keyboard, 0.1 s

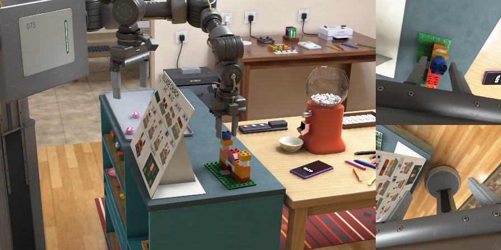R -145 440 1413, 0 100 0, -51 0 -86, 110. L 138 682 1704, 0 100 1, 93 0 38, 44. Base. Camera 803, 1 36 93, 100 -2 0

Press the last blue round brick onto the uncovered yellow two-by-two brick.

L> r9 w1
